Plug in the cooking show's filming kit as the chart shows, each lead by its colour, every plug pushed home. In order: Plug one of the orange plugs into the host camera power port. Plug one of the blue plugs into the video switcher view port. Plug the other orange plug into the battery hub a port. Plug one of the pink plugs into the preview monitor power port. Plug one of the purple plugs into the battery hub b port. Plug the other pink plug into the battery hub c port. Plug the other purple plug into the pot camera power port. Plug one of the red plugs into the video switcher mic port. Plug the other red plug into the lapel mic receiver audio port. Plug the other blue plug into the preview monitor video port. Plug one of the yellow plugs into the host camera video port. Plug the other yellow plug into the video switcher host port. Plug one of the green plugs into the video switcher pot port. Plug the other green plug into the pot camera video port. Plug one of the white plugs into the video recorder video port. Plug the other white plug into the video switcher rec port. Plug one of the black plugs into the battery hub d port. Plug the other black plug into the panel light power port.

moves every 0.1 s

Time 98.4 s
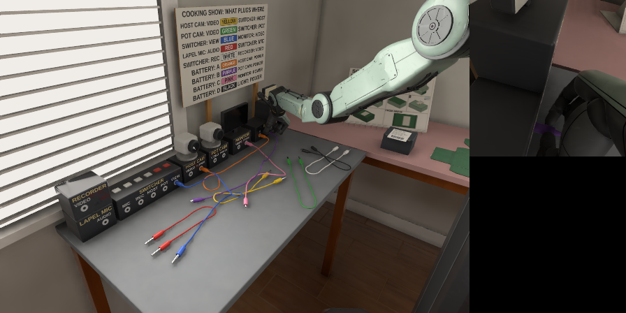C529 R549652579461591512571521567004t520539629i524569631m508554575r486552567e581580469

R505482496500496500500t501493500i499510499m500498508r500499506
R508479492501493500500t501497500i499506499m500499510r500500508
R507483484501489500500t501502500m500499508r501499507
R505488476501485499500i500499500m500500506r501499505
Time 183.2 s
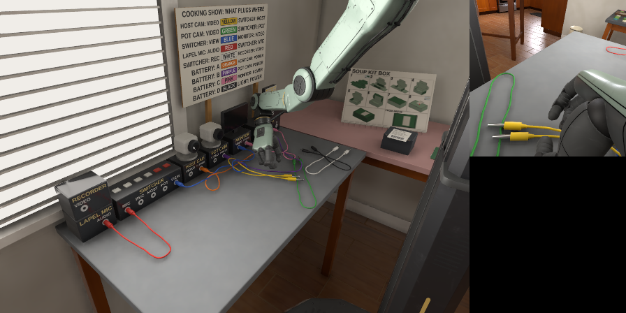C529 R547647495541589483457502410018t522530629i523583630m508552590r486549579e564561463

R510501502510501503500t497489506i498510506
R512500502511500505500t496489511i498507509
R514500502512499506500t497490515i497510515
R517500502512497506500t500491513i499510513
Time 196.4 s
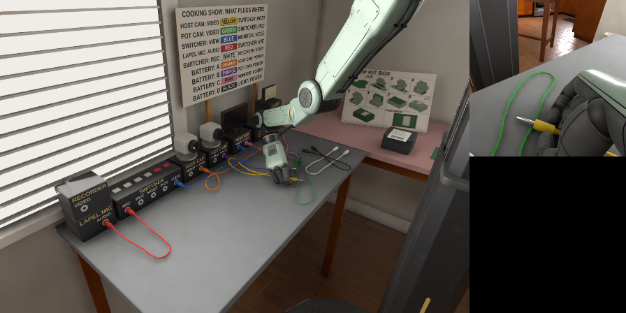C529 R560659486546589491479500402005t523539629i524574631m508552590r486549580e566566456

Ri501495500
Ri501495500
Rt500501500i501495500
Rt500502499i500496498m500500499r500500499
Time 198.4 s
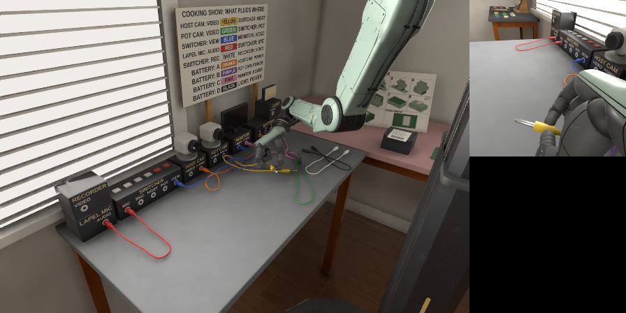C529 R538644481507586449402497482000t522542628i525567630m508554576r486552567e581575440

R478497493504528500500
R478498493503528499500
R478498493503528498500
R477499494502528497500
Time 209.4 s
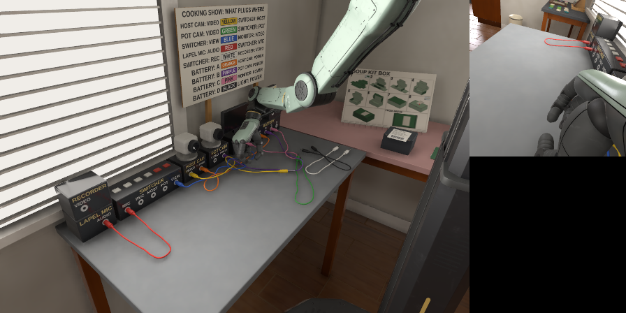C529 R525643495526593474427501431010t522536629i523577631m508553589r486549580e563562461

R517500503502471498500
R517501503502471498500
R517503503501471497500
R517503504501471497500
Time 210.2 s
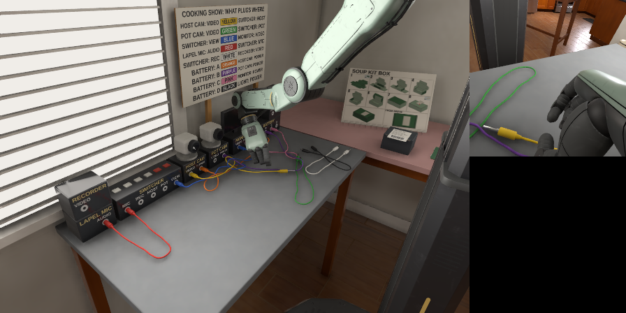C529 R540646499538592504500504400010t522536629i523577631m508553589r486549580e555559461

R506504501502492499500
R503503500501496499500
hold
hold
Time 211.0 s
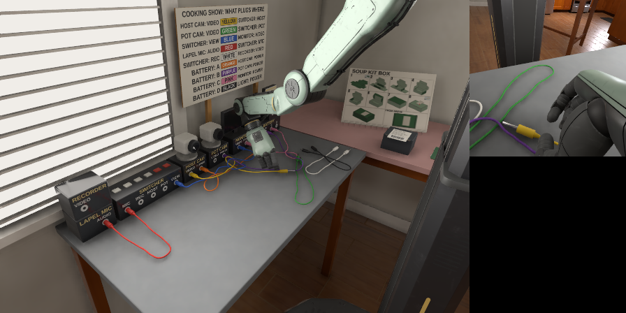C529 R548651500543590509507507401010t522536629i523577631m508553589r486549580e556560460

R517517501503501496500
R509513501502501499500
R504510500501500500500
R502507499
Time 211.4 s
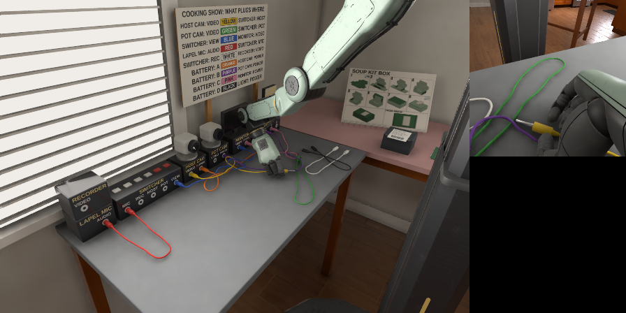C529 R553657500546588512507510401010t522536629i523577631m508553589r486549580e556558462

R501505500
R501505500
R501503500
hold
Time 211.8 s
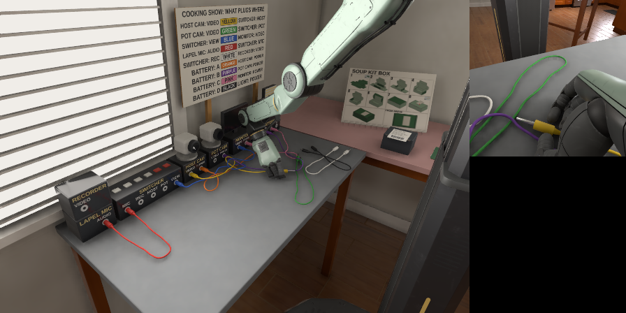C529 R553659500546588512507510401010t522536629i524577630m508553589r486549580e555557464

hold
Rt500502500i500497500
Rt500504500i500495500
hold
R501500500t500503500i501495500
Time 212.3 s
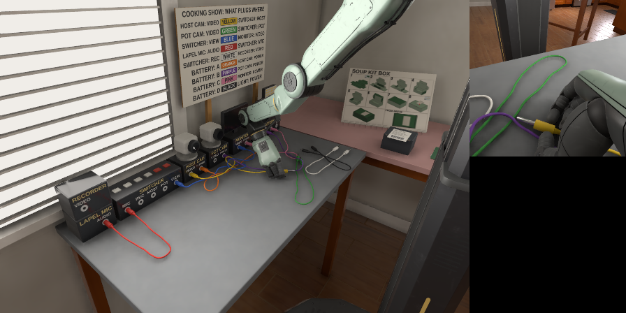C529 R554659500546588512507510401005t522539629i524572630m508553589r486549580e555557464

R501500500i501495500
Rt500502500i501495500
Rt500503500i500495500
Rt500503498i500496498
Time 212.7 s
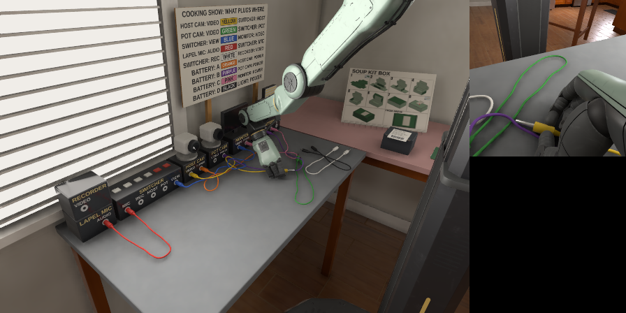C529 R554659500546588512507510401001t522540629i524568631m508553589r486549580e555557464

Rt501513493i502488493m500500497r500500497
Rt503521488i504481487m500500496
Rt503523487i505479486r500500496
R499500500t502521489i504480487m500500496r500500497
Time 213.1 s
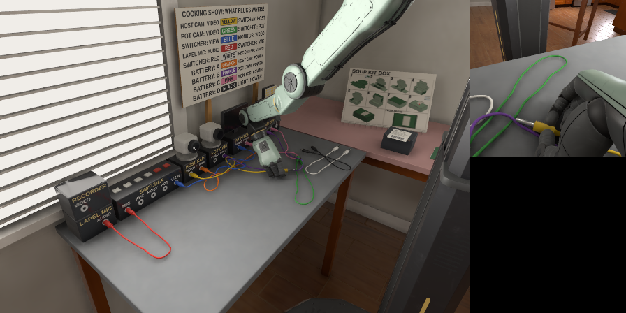C529 R554659500546588512507510401000t523542628i525567631m508553586r486549576e555557464

Rt502517491i503483490m500500496r500500497
R500500500t501513494i502487493m500500496r500500497
Rt501512494i502488493m500500496r500501497
Rt501511495i502489494m500500496r500501497
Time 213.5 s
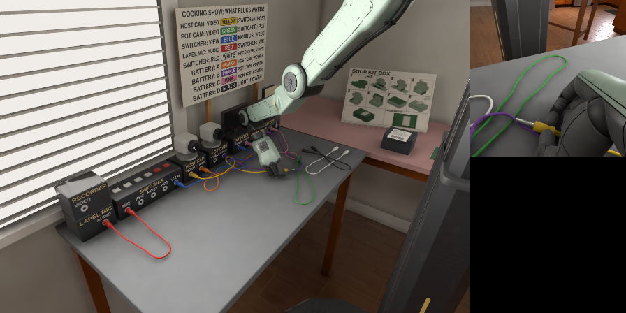C529 R554659500546588512507510401000t522542628i525567631m508553580r486549572e555557464

R500498500r500501497
R500495500m500500497r500501497
R500490500500504499500m500501497r500501497
R500484500500509499500r500501498
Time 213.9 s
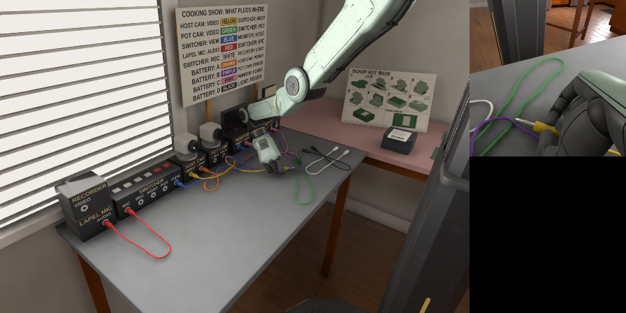C529 R553655500547588510502510401000t522542628i524567631m508554576r486551568e557559462

R498480500501516499500t501512494i502488493r500501499
R494478498501522499500t502515493i503486492
R486480494501526499500t502517491i503484490
R479485489502529499500t502519490i504482488
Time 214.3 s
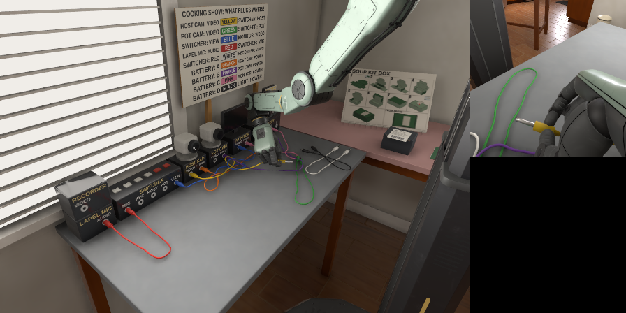C529 R549646498549587495468512406000t523542629i526567631m508554576r486551568e561562461

R475490485502530499500t503521489i504480487
R473492483501529499500t503523487i504478485
R473494481501529500500
R473495481502530500500
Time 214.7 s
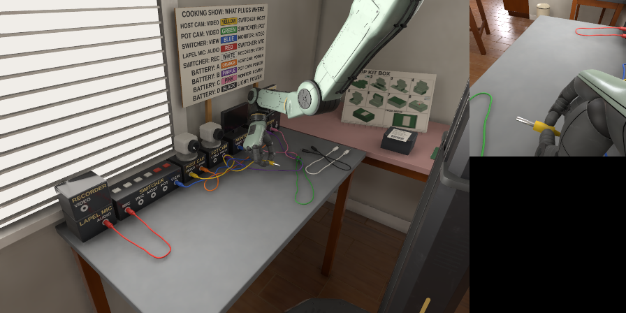C529 R537643489544587477431516429000t522542629i524567631m508554576r486552568e565566455

R474496480502530500500
R474496479501530501500
R474497478501530500500
R474499479501530500500
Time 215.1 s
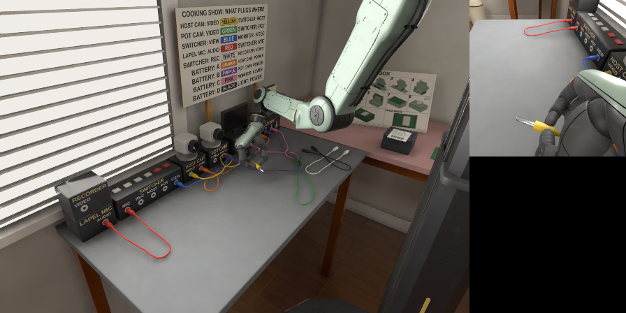C529 R525641479531587462407518467000t522542629i524568631m508554576r486552568e572573441

R474499479501529500500
R474499479500529499500
R474500479500530499500
R474500479501530499500
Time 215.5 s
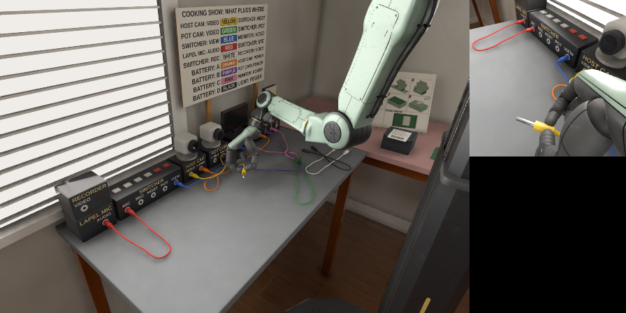C529 R513641470513587453403521511000t522542629i524568631m508554576r486552568e578579426

R475500478501529498500
R475500478500530498500
R475500480500529499500
R476501481500527499500
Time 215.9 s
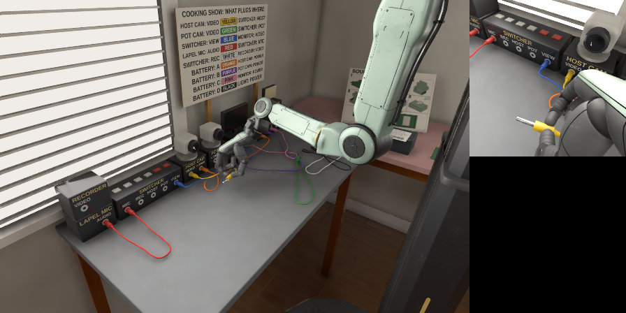C529 R501640460496587452417524551000t522542629i524568632m508554576r486552568e585581411

R477501481500525499500
R479501483500523499500
R480501484500522499500
R480501485499521500500
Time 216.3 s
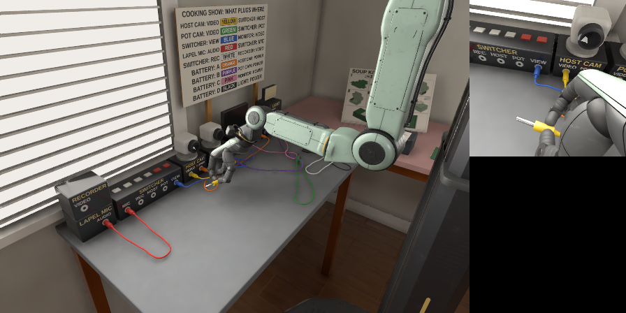C529 R491641453481587455441526576000t522542629i524568632m508554576r486552568e591581405

R480501485499520500500
R480501485499520500500
R480501485499520500500
R480501486499520500500
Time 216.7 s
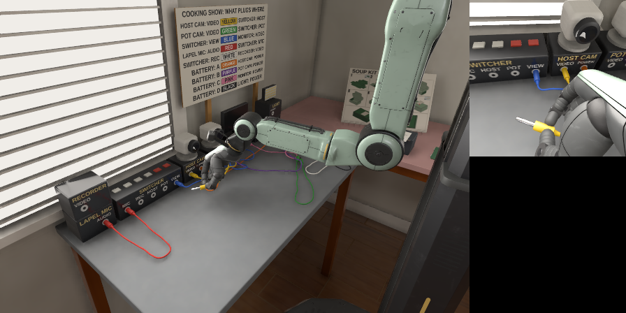C529 R482641447469587462467528590000t522542629i524568632m508554576r486552568e592581406

R479501487499521500500
R478502487499521501500t503523486i505477484
R477503487499521501500
R477503487499522500500
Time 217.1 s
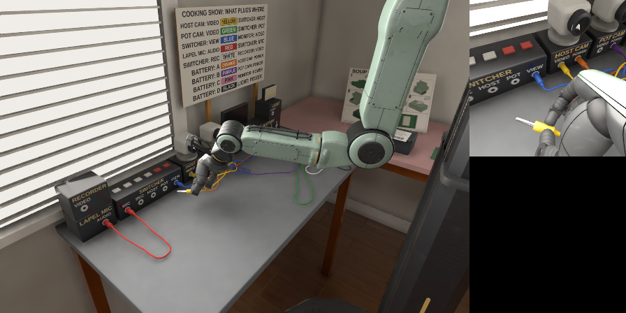C529 R471642442457586473498529596000t522542629i525568632m508554576r486552568e586581408

R475504488499523500500
R473506489499524501500
R472508491498526501500
R472511493498527500500
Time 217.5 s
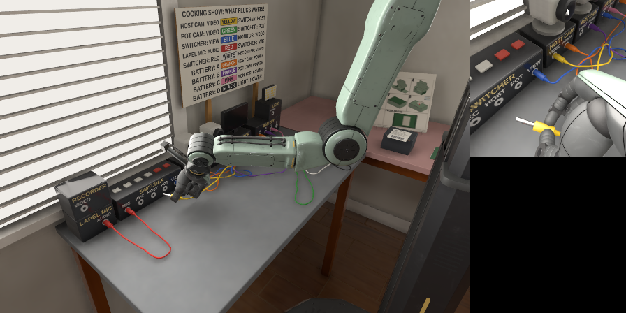C529 R459645438449585490534530589000t522542629i525568632m508554576r486552568e569579409

R476515498499526500500
R482518504499523500500
R487516507499517500500
R490510507500509499500
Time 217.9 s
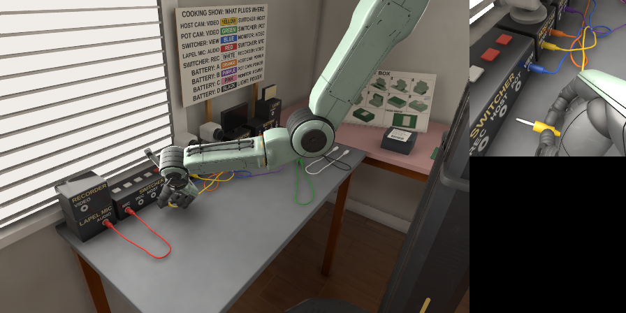C529 R451653440448585506559531574000t522542629i525568632m508554576r486552568e549573408

R495504505500504499500
R499501502
R500500500500500500500t503521488i505479486r500500499
Rt502517491i503482489m500501498r500501498
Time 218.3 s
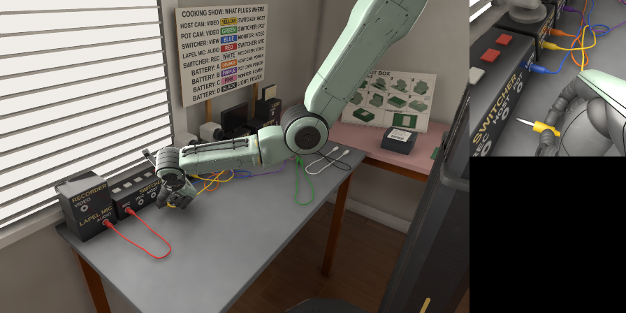C529 R450653441448585507561531573000t522542629i524568632m508554576r486552567e546571409

Rt502513494i503486492
Rt501511495i502487493
R498499503499500499500m500500501r500500501
R494497506t501512494
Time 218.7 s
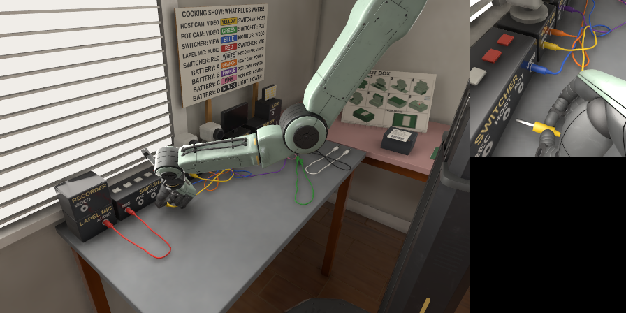C529 R449653442449586506561531573000t522542629i524567632m508555574r486552566e545571409

R492497507499500499500
R494499506
R495499505
R496500504
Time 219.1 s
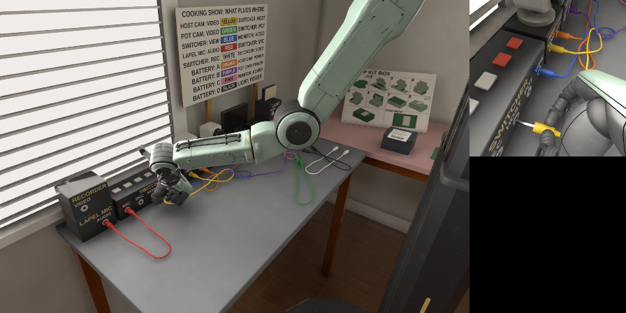C529 R447653444450586505561531573000t522542629i524567632m508555575r486552567e541569410

R496500503
R495499503
R495499503t502513493i503486492m500499501
Rt502516492i503484490
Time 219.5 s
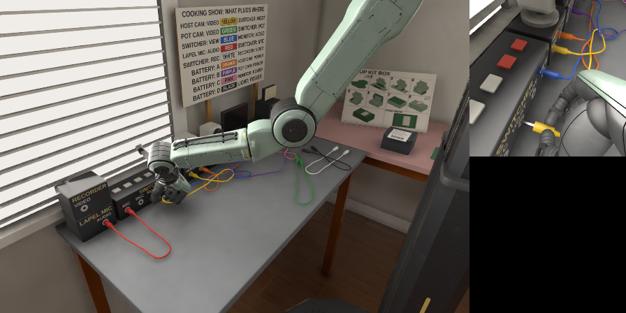C529 R445653446450586505561531573000t522542629i524567632m508554576r486552567e539568411

Rt502518490i504482488
Rt503520489i504479487
Rt502523486i503477483
R499500500t504524486i505476483
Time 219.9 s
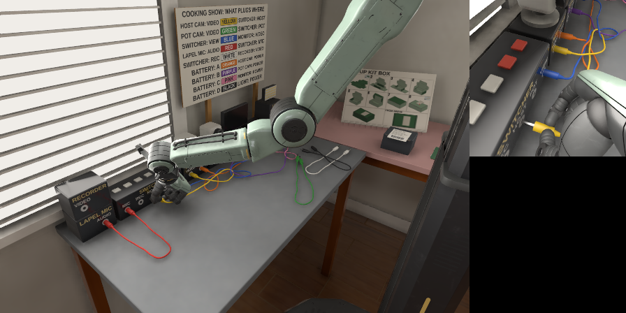C529 R445653446450586505561531573000t522543629i524568632m508554576r486552567e539568411

R497500502501500501500
R495499504
R494499504501500501500
R493499505
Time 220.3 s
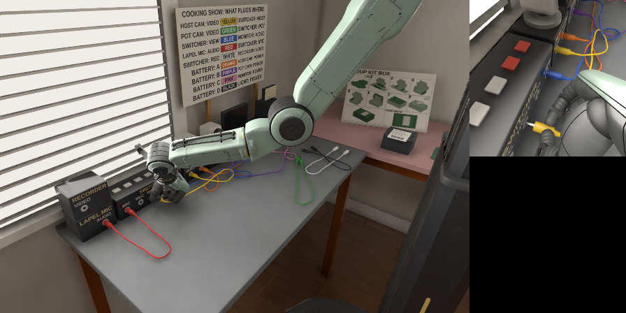C529 R444653447449586506561531573000t522543629i524568632m508554576r486552567e538567411

R493499505
R493498505
R492498506
R490498507
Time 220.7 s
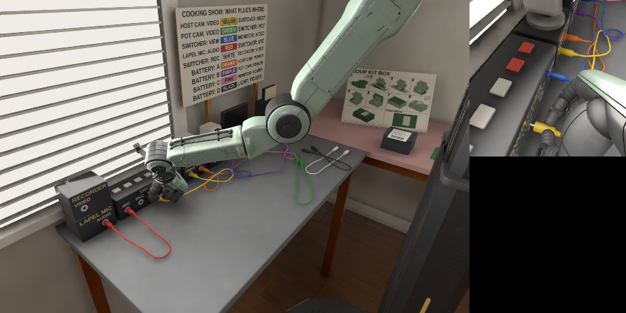C529 R442653448449586506561531573000t521543629i524568632m508554576r486552567e535566412

R490498507
R490498506
R491498506
R491498506
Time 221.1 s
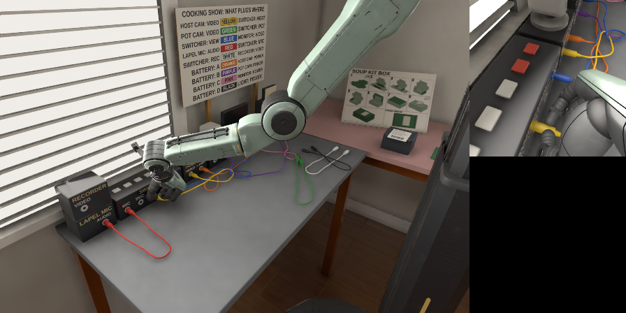C529 R441653449449586506561531573000t521543629i524568632m508554576r486552567e533564413

hold
R493498504
R495498503
R495499502
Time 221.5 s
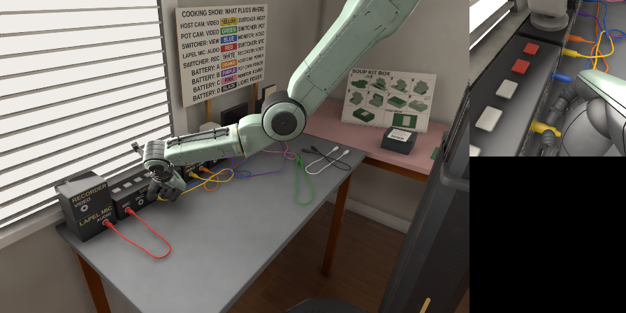C529 R441653449449586507561531573000t521543629i524568633m508554576r486552567e533565412

hold
hold
R497499502t505523486r500499501
R498500501t503515491i503485489m500499504r500498504
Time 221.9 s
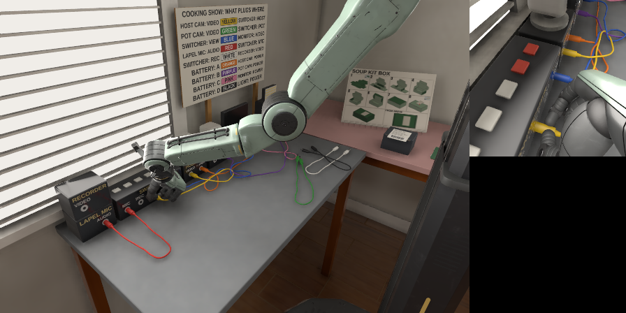C529 R441653449449586507561531573000t521543629i524568633m508554576r486552568e533565412

R499500500t502501498i500500496m500500507r500499506
Rt501493501i499509498m500498510r500497509
R499499501t501492501i496510498m500499509r500497508
R501498500t500492501i497509500m500500507r500499507
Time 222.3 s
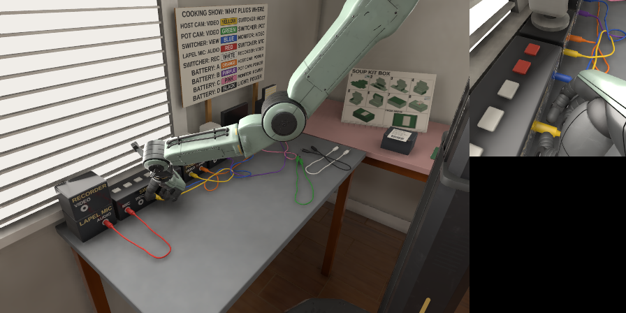C529 R441652449449586507561531573008t522537630i524577630m508552587r486548577e534565412

R502493499t500497499i499503500r500500505
R503487498t500500499r500500504
R509480495501502500500i500498500r500500501
R516476493502505499500i500499500r500500499
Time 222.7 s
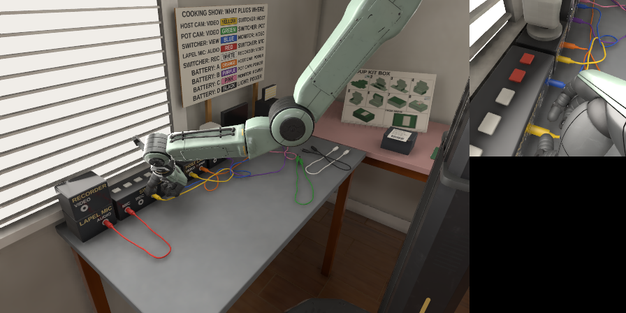C529 R444645448449586508563530572011t522535629i523577630m508553590r486548581e538568411

R531481499502508498500
R543488508502511498500
R548494515502512498500
R549497520502512497500
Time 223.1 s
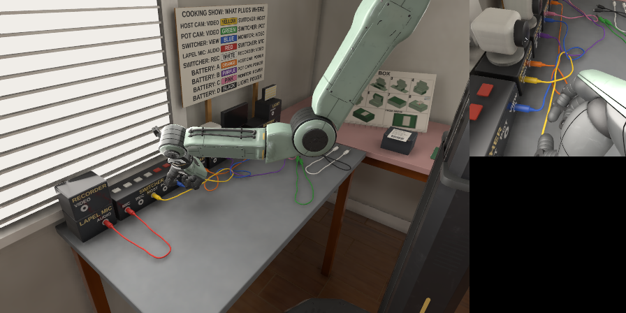C529 R462640452454587519574526562010t522535628i523577630m508553590r486548580e551574411

R548499522503512497500
R547500523503512497500
R548501523502512497500
R548500524502512497500
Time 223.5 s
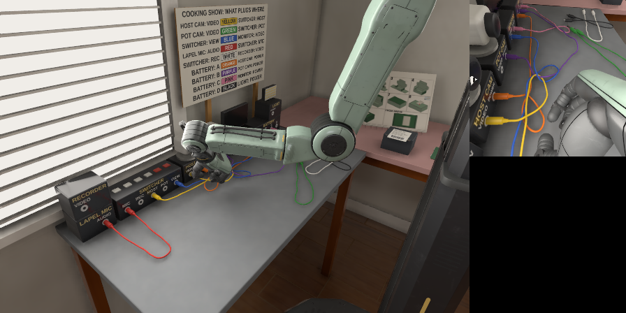C529 R484640463461588529585522548010t522535628i523577630m508553590r486548580e564578412

R548500524503512497500
R547500523503512497500
R546500523502512497500
R546500524502512496500
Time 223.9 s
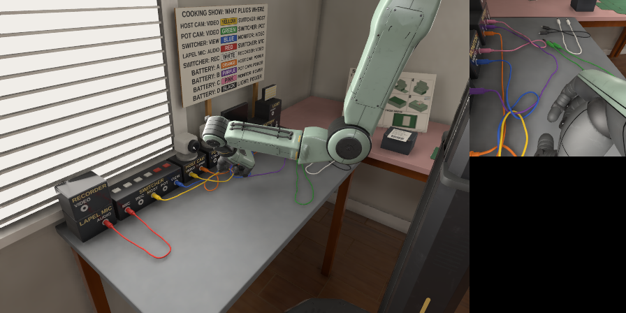C529 R505640474471588537593517533010t522536628i523577630m508553590r486548580e575580412

R546501524502512496500
R546501524502512497500
R546500524502512496500
R546500524501512496500
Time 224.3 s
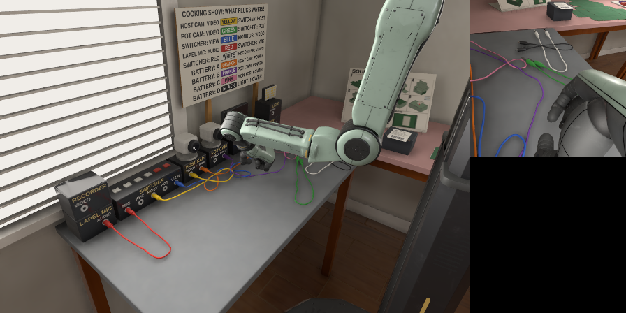C529 R526640485482589543598512516010t522536628i523577630m508553590r486548580e581580411

R546501524501512496500
R547501524501512496500
R547500524502512496500
R546500524502512495500
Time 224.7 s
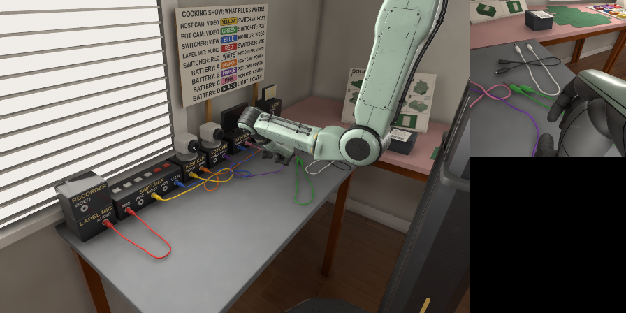C529 R548640496495589546600507498010t522536628i523577630m508553590r486548580e585581410

R546502523501512495500
R545502524501512496500
R541504523501511496500
R534506521500509497500
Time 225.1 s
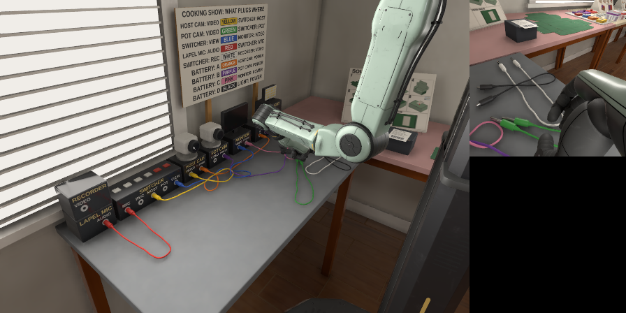C529 R567642506507589546598502482010t522536628i523577630m508553590r486548580e584581413

R523508517500506498500
R512508513501504498500
R504505506
R500501502
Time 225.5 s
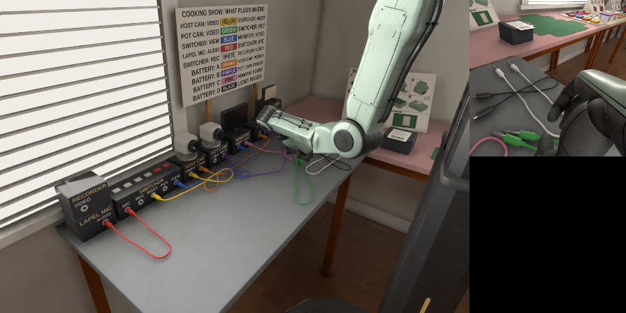C529 R572644511511588546597500477010t522536628i523577630m508553590r486548580e582580417

hold
hold
Rt500497500i500502500
Rt500494500i499506500
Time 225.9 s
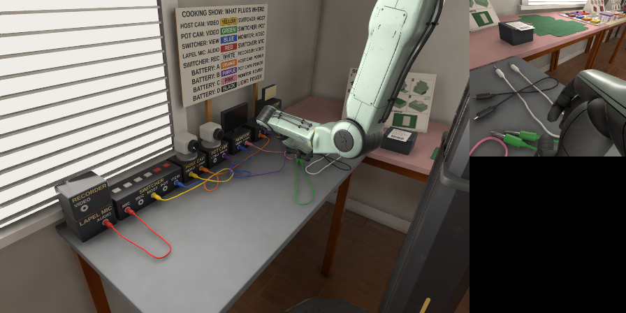C529 R572644511511588546597500477012t522534628i523578630m508553590r486548580e582580417

Rt500491501i499509500
Rt500490501i499510500
Rt497489506i498510506
Rt496489511i498509510
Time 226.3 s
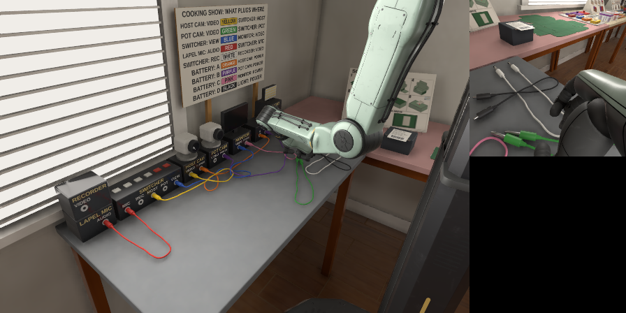C529 R572644511511588546597500477031t521522632i521591634m508553590r486548580e582580417

Rt497489515i497511516
Rt500490514i499509514
Rt503493508i500506508
Rt502497504
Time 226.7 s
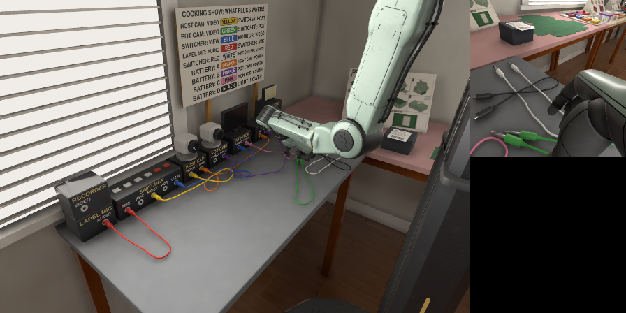C529 R572644511511588546597500477049t521509648i520603650m508553590r486548580e582580417

Rt500500501
Rt499500500
Rt499499500
hold
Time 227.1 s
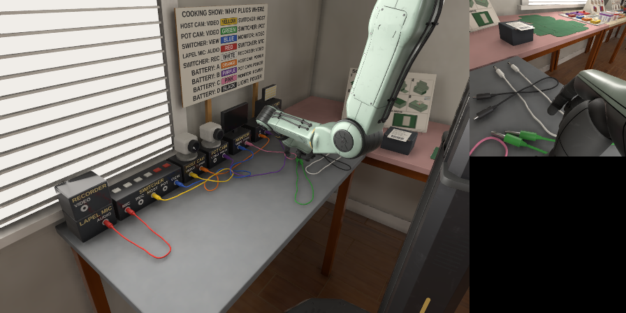C529 R572644511511588546597500477049t520509649i520603650m508553590r486548580e582580417

R501500501499500500500
R505500505498500498500
R511500509497501495500
R516500514495501492500
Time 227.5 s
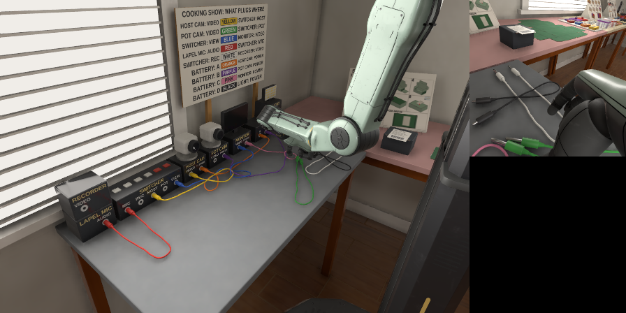C529 R576644514516589542597494476050t520509649i520603650m508553590r486548580e580580420

R519501517494501490500
R519504516494502491500
R516505514496502493500
R511506510498501496500
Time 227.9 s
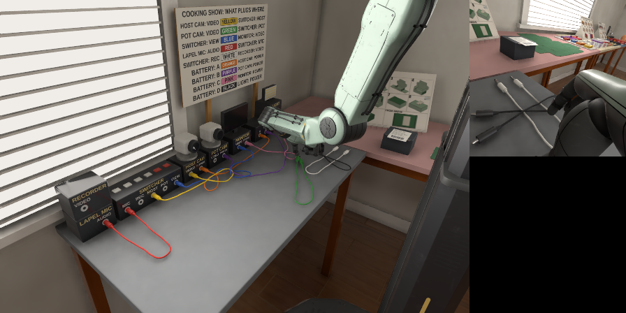C529 R584646520527590535595481475050t520509649i520603650m508553590r486548580e576578430

R507506505499500498500
R503506502
R501506501
R500505500
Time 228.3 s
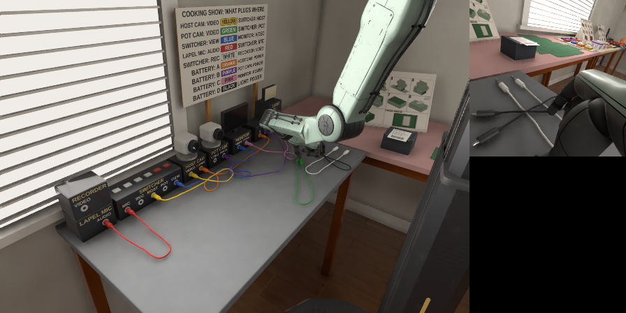C529 R585648521528589535595480475048t520510649i520603650m508553590r486548580e576577433

R500505498
R499503496
R498502494
R498503492
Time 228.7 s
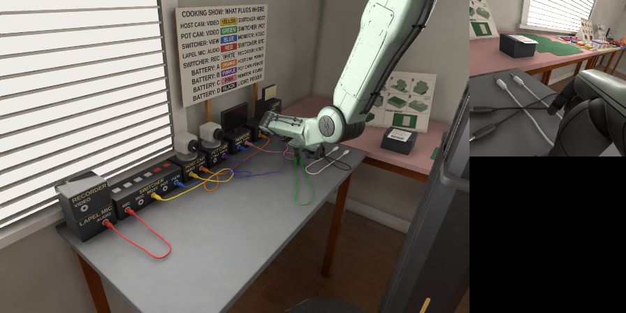C529 R585650519528589535595480475049t520510649i520603650m508553590r486548580e576577432

R498503492
R498504493t499499499
R498505495
R499505495
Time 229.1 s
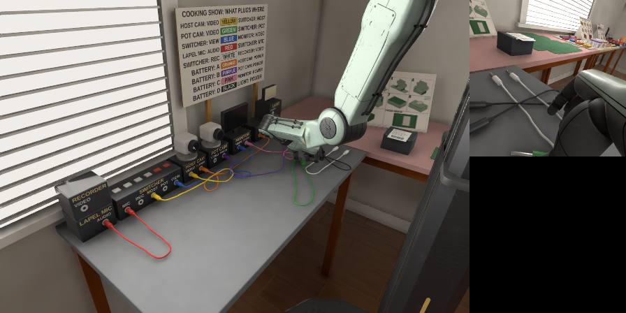C529 R584652517528589535595480475049t521510648i520603650m508553590r486548580e576578430

R499503496t499499500
R496503498
R492502501499500499500t496498500
R489502502t495497500
